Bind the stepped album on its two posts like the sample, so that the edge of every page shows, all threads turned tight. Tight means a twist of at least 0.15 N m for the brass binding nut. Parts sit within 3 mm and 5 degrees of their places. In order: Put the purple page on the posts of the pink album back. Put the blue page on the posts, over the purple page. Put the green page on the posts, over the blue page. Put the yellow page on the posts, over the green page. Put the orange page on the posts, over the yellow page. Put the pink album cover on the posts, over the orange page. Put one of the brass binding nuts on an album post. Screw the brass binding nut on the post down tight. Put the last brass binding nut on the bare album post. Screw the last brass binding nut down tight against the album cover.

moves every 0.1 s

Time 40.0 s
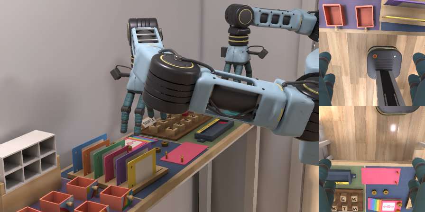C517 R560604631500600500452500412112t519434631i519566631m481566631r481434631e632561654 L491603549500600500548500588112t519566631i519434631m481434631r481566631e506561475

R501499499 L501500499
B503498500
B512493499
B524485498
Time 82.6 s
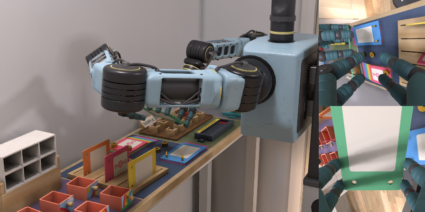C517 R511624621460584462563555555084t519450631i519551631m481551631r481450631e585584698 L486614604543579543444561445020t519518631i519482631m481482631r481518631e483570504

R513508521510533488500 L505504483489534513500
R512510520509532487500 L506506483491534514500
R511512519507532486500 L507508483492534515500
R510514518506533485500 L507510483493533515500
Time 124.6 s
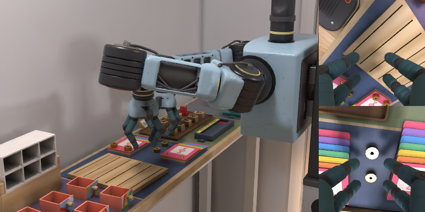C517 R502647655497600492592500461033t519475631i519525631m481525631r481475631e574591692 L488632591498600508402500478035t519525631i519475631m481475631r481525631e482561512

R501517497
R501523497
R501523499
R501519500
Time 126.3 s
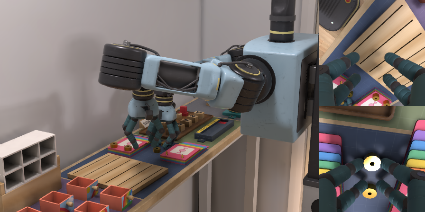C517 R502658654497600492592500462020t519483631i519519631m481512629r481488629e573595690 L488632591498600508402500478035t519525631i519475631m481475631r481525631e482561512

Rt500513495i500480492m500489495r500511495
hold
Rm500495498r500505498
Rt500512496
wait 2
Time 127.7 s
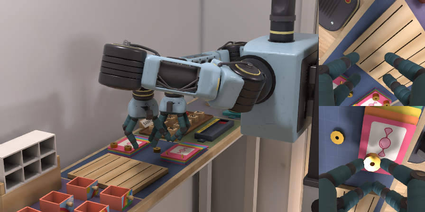C517 R510644630496600492595501469019t519483631i519518631m481506627r481494627e567591687 L488632591498600508402500478035t519525631i519475631m481475631r481525631e482561512

R520507444499496500500
R515510459499496500500
R509508477
hold
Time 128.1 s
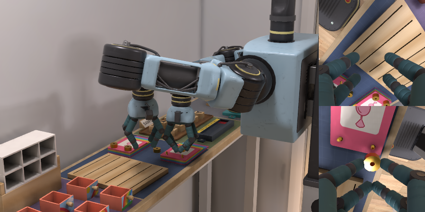C517 R515647613497600492597501474019t519483631i519518631m481506627r481494627e560594681 L488632591498600508402500478035t519525631i519475631m481475631r481525631e482561512

hold
hold
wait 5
R502501501
R502502503
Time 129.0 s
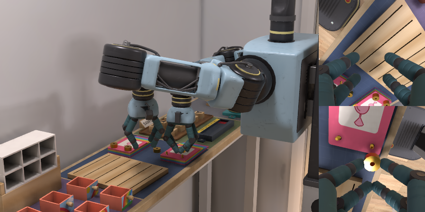C517 R515647613497600491597500474019t519483631i519518631m481506627r481494627e560595681 L488632591498600508402500478035t519525631i519475631m481475631r481525631e482561512

R502503505
R502503506
R503503506
R503504505
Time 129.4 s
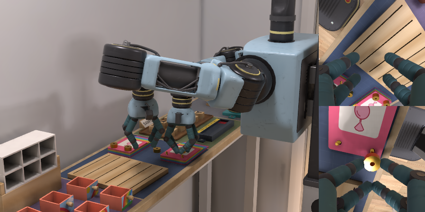C517 R516649615497600491597500474019t519483631i519518631m481506627r481494627e561595682 L488632591498600508402500478035t519525631i519475631m481475631r481525631e482561512

R502504505
R502505504
R501505503
R501505501
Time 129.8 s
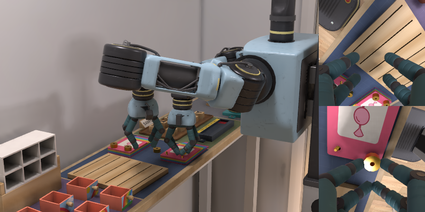C517 R516650616497600491597500474019t519483631i519518631m481506627r481494627e563596683 L488632591498600508402500478035t519525631i519475631m481475631r481525631e482561512

R501506500
R501506500
R501507500
R501506500
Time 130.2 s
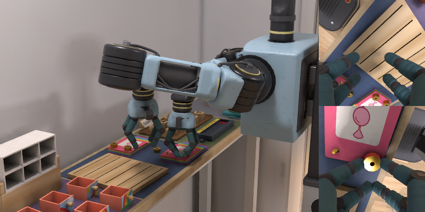C517 R516653617497600491597500474019t519483631i519518631m481506627r481494627e563597683 L488632591498600508402500478035t519525631i519475631m481475631r481525631e482561512

hold
hold
R501499500
hold
hold
R501500500
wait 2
Rt500508498i500487496m500497499r500503499
Rt500502500i500497499m500499500r500501500
Rt500499500i500502500m500501500r500499500
Rt500497500i500504500m500503500r500497500
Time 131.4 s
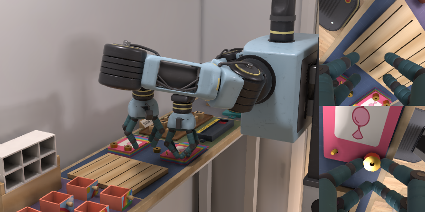C517 R516653617497600491597500474021t519482631i519519631m481507627r481493627e563597683 L488632591498600508402500478035t519525631i519475631m481475631r481525631e482561512

Rt500494500i500506500m500509501r500490501
Rt500492500i500507500m500513503r500487503
Rt500496500i500503500m500513503r500487503
Rr500491503
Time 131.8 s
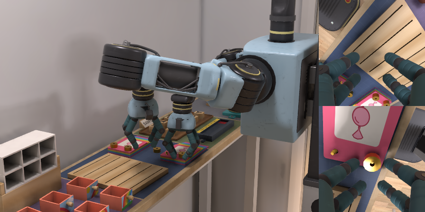C517 R516653617497600491597500474034t519475631i519525631m481516629r481484629e563597683 L488632591498600508402500478035t519525631i519475631m481475631r481525631e482561512

Rm500506501r500494501
Rm500504501
R501499500
R501496500
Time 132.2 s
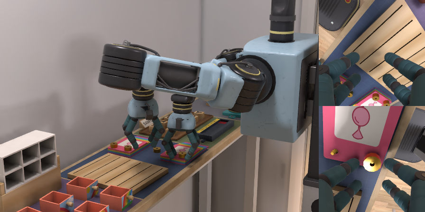C517 R516653617497600491597500474034t519475631i519525631m481524631r481476631e563597683 L488632591498600508402500478035t519525631i519475631m481475631r481525631e482561512

R501492500r500499500
R501488500
R502486500500499501500 L502499501
R502485501501494503500 L506498505500498500500
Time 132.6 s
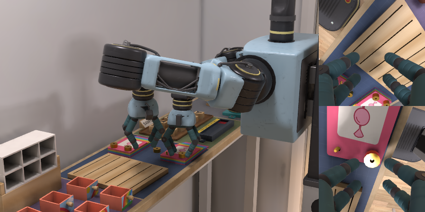C517 R516650617497600491597501474034t519475631i519525631m481525631r481475631e563596683 L488632591498600508402500478035t519525631i519475631m481475631r481525631e482561512

R502487504502487506500t500505500i500495500m500495500r500504500 L510497511500496500500t500499500i500502499m500503499r500498499
R504489509503477509500 L515497518500494500500t500495499i500509498m500510498r500491498
R506492514503469513500t500505500i500495500 L518497523500492500500t500499500i500503500m500503500r500498500
R508494521502465515500t500505500i500495500m500495500r500504500 L521498525500492500500i500499501m500498501r500501501
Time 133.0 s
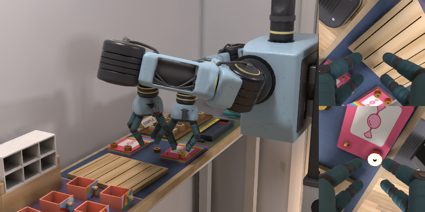C517 R517646619489599493599511497025t519480631i519521631m481520631r481479631e566593686 L492631596498600508404500472027t519522630i519480630m481481630r481520630e481559518

R510497528500463516500t500505500i500495500m500495500r500504500 L522499525500492500500m500495501r500504501
R512500536498463516500t500505500i500495500 L522500525500492500500
R513503541497463516500t500505500i500495500m500495500r500504500 L521501526500493500500
R514506545495463515500t500505500i500495500m500495500r500504500 L521502526500493501500i500499500
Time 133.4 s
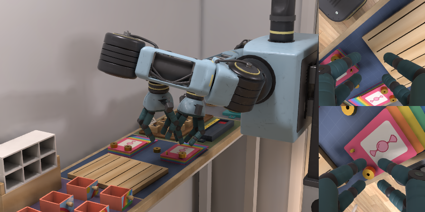C517 R519645628477596485590527534015t519485631i519516631m481516631r481482631e584591696 L499631604497600508407500464031t519524631i519477631m481476631r481524631e480558530

R514510545494463515500t500505500i500495500 L520504525501493501500
R513515542492463514500t500506500i500495500m500495500r500504501 L520505524501492500500e504497533
R510517536491466513500t500506500i500495500m500495500r500504501 L520507523501492500500
R506517526492473510500t500505500i500495500m500495500r500504500 L519510523501492500500
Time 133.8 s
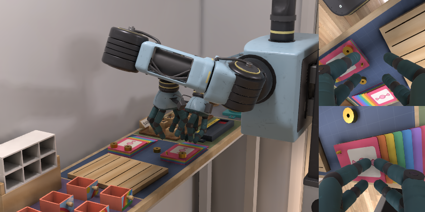C517 R524650644472588463557547567001t519493631i519510631m481510631r481487631e607589700 L506633614496600507411500454032t519524631i519476631m481476631r481524631e481557541

R503515515495481507500i500495500m500495500r500505500 L518513522501492500500
R501510506i500495500m500496500r500506500 L516516520501492500500
Rm500497500r500505500 L515519517501491500500
Rt500503498i500497498r500502499 L513523514500491500500
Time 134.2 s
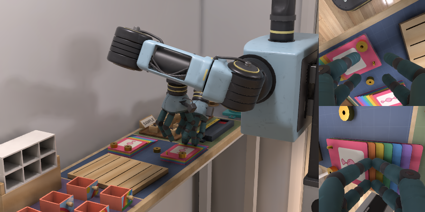C517 R525654648473585454543553573000t519494632i519507632m481506631r481492632e610590700 L512638621495600507416500446032t519524631i519476631m481476631r481524631e484559552

R501499498500499500500t500505498i500493497m500495498r500504498 L510525510500492500500
Rr500505498 L506522506500494500500
Rt500505498m500495497 L503516502
Ri500493497r500505498 L501509499
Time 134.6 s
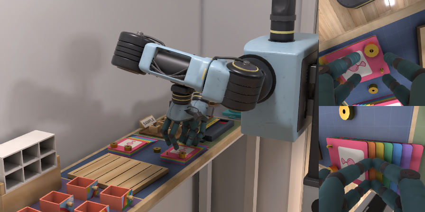C517 R525654648473585454542553573000t519495632i519507632m481505631r481492631e610590700 L515646625495600506421500439032t519524631i519476631m481476631r481524631e485563558

Rm500495498
Rt500504498 L501500499501500500500
Ri500494497
Rt500503498
Rr500504498
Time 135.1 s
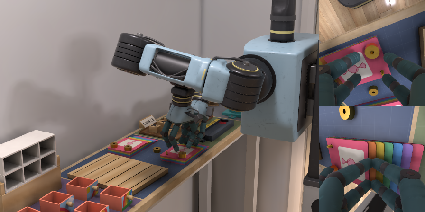C517 R525654648474585454542553573000t519495631i519507632m481505631r481493631e610590700 L515647625495600507421500439032t519524631i519476631m481476631r481524631e485563558

Rm500496498
R500499498 L500500498
R500499497
Ri500495498
Rt500503499
hold
R500500499 L500499499
Rt500503498
R500501499i500496497
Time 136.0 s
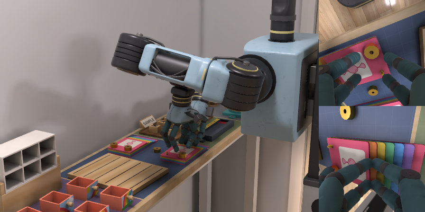C517 R525654648474585454542553573000t519494631i519507631m481505631r481492631e609590700 L515647625495600507421500439032t519524631i519476631m481476631r481524631e485563558

R500503499t500502498
R501505499t500502499i500496498
R501505499
R501504499m500497498r500503498
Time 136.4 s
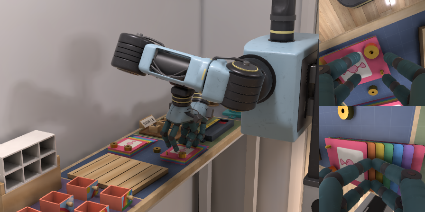C517 R525655648474585454542553573000t519494630i519507631m481504630r481492631e609590700 L515647625495600507421500439032t519524631i519476631m481476631r481524631e485563558

Rr500504498
hold
hold
R500502498i500497499m500499500 L500506499
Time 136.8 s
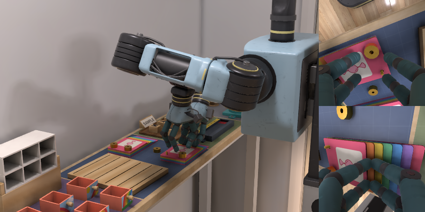C517 R525656648473585454542553573000t519493631i519506630m481503629r481491631e609590700 L515647625495600507421500439032t519524631i519476631m481476631r481524631e485563558

R500504498t500502499i500498499r500504498 L500512500
R500505498 L500514500
R500506499m500500499 L500512500t500496500i500506500m500506500r500495500
Rm500501501 L499508499
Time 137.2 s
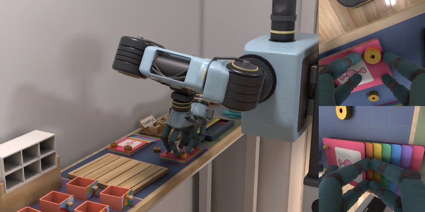C517 R525656648473584454542553573000t519492631i519504629m481501628r481489631e609590700 L515652625495600507421500439028t519522631i519478631m481478631r481522631e485566559

R500505498m500502501 L499505499500501500500t500496500r500495500
R500505498t500503499r500505498 L500502499500502500500t500496500i500505500m500505500r500495500
R500506498i500501500 L500500500500503500500t500496500i500501500r500496500
Rt500502499r500505498 L500500500500504500500t499500500i500502499m500502499r500499500
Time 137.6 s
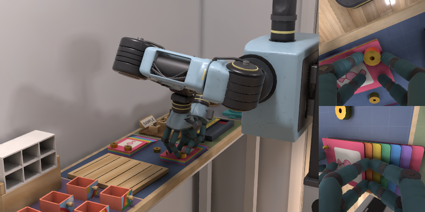C517 R525656648473584454542554573000t519492631i519504628m481501627r481489631e609591700 L515652625495600507419500441022t519519631i519481632m481484631r481517631e485566559

R500506498 L501500500500507500500t500496499i500509497m500507497r500494498
Rt500503499r500505498 L502500500500518500500t500492497i500516494m500513495r500488495
R500506498i500502501 L504500501500532500500t500489495i500519492m500516493r500484493
Rm500504502r500505498 L507500501500549500500t500489496i500518493m500511495r500489495
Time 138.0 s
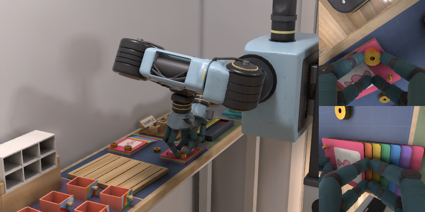C517 R525656648473584453542554573000t519491631i519503628m481500627r481489631e609591700 L516653625497600508407500463019t518518630i519483631m481494627r481507627e485567559

Rt500499500i500507503m500507504r500497500 L509499501500561500500t500488496i500519493m500508497r500492497e499501498
L509499499500568499500m500507497e499502498
Rt500499500i500508503m500508504r500497500 L509499497500571499500
Rm500508504r500497500 L509499495500572499500
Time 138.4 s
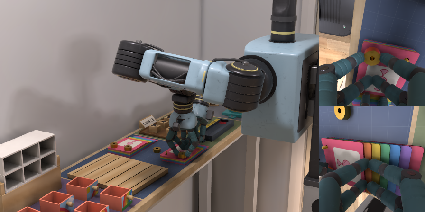C517 R525657648473584454542554573000t519490631i519503627m481500627r481485631e609591700 L519653626503600508405500531019t519518630i519483631m481495627r481507627e484568559

R500506498t500499500 L508500493501572500500
Rt500495500i500512503m500511504r500499499 L507500492501572500500
Rt500499498i500506501m500504502r500507497 L505500490500572500500
Rt500504496i500500498m500498499r500515494 L503500490500572500500
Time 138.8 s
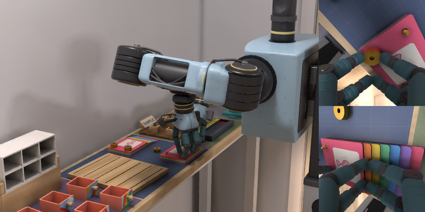C517 R525657648473584454542554573000t519489629i519503626m481499625r481485630e609591700 L522653622508600502471500596019t519518630i519483631m481495627r481506627e484571558

R500506498t500508495i500495497m500494497r500518492 L501500489500572500500
Rt500505499i500499501m500499501r500512496 L499499489500572499500e500500500
R501506499t500502501i500503503m500503502r500507498 L496499490500572499500
R501506499i500502503 L494500491500572500500
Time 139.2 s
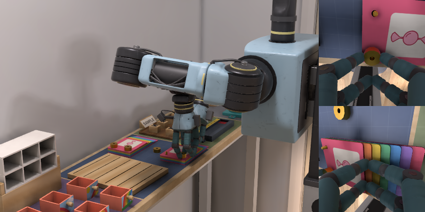C517 R525657648473584453542554573000t519490630i519502626m481498626r481486630e609591699 L521653619507600495554500584019t519518630i519483631m481495627r481506627e484571558

Rt500503499m500503502 L493500492500572500500
Rt500504499i500502502r500508498 L492500494500572500500
L491500496500572500500
Ri500501502 L490500498500572499500
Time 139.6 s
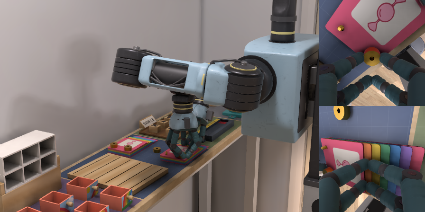C517 R525657648473584453542554573000t519490630i519502626m481498626r481486630e609591699 L518653617501600491599500515019t519517630i519483631m481495627r481506627e484572558

L490500500500572499500e501497502
Rt500505499 L490500502500572500500e501494501
L491500504500572500500
Ri500501502 L493500506500572500500
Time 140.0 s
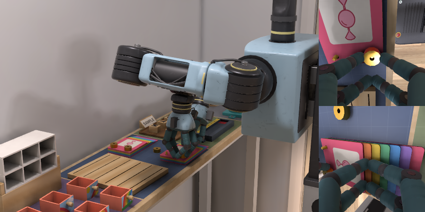C517 R525657648473584453542554573000t519491630i519502626m481498626r481486630e609591699 L515653618495600493582500443019t519517630i519483631m481495627r481506627e484571558

L494500508500572500500
L496500509500572500500
L498500509500571500500
L500500508500563500500
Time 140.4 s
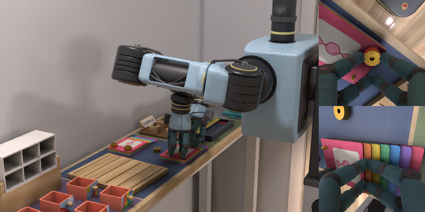C517 R525657648473584454542554573000t519491631i519502626m481498626r481486630e609591700 L513653621491600499511500401019t519518630i519483631m481495627r481506627e484571558

L501500507500551500500t500492498i500515495m500505498r500495498
L501500504499531500500t500497499i500505498m500502499r500498499
Lt500501500i500499500m500499500r500501500
L500500499500502500500t500503500i500496500m500497500r500503500
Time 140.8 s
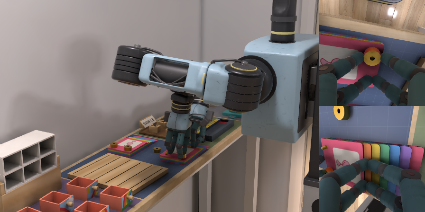C517 R525657648473584454542554573000t519490631i519502626m481498626r481486630e609591700 L513653623491600503465500406022t519519631i519481631m481493628r481508628e484571558

L500500498500496500500t500505500i500495500m500495500r500505500
L500499497500483500500t500507500i500494500m500488502r500512502
L499498495500469500500t500503500i500496500m500487503r500512503e501498502
L499497492500451500500m500489503r500511503e500497500
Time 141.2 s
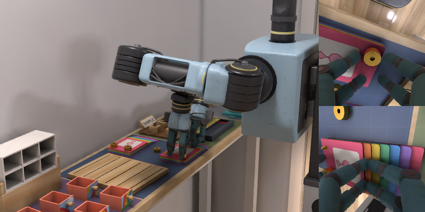C517 R525657648473584454542554573000t519490631i519501626m481498626r481486630e609591699 L513652622491600501488500401033t519525631i519476632m481482630r481518630e484571559

L500498490501439500500m500493502e500498500
L502499489500431500500m500496501r500504501
L505500490500428500500m500497500
L507500491500427500500m500498500
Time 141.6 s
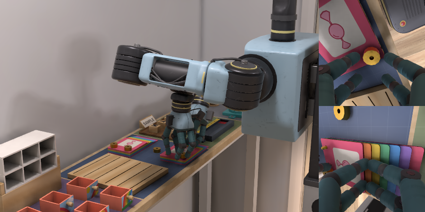C517 R525657648473584454542554573000t519490631i519501626m481498626r481486630e609591699 L514652619493600495555500417033t519525631i519476632m481477631r481523631e484571558

L508499493500428501500
L509499495500428500500e500501500
L509500497500428500500e500498499
L510500499500427500500e500498499
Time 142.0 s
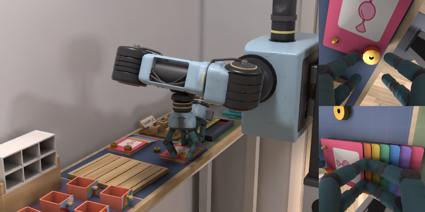C517 R525657648473584454542554573000t519490631i519501626m481498626r481486630e609591699 L517652617500600491600500499033t519525631i519476632m481476631r481523631e484571558

L510500501500427501500e500501500
L510500504500427501500e499502499
L508500505500428500500e499500498
L507500507500428500500
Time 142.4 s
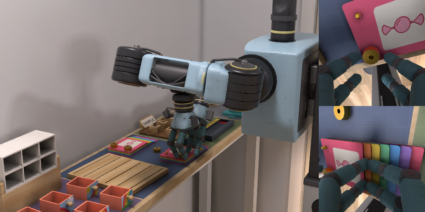C517 R525657648473584454542554573000t519490631i519501626m481498626r481486630e609591699 L521652618506600494566500575033t519525631i519476632m481476631r481523631e484571558

L504500508500428500500
L503500509500427500500
L500500510500427500500
L498500509500427500500
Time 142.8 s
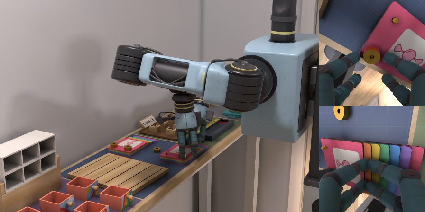C517 R525657648473584454542554573000t519490631i519501626m481498626r481486630e609591699 L522652622509600501485500599033t519525631i519476632m481476631r481523631e484571558

L496500509500428501500
L495500508500428501500
L493500506500428501500
L491500505501427500500e502492502
